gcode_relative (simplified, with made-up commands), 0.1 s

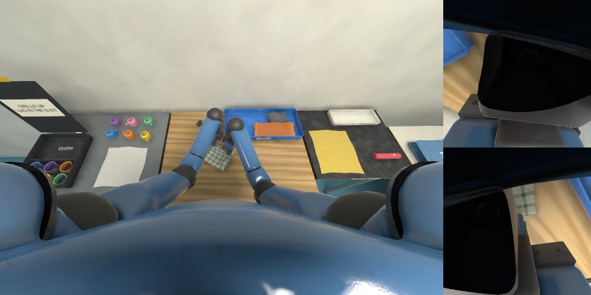R 459 -43 851, -14 10 -99, 83 -53 -17, 3. L 514 48 855, -13 8 -99, -83 53 15, 3. Base. Head 0 63. Camera 93 0 1627, 45 0 -89, 0 -100 0

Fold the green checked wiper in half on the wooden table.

T1 G91 G1 X-2.0 Y1.1 Z3.6 A0.1 B0.4 C0.0 S0.0
T2 G91 G1 X-2.5 Y1.5 Z3.6 A0.3 B0.4 C0.0 S0.2
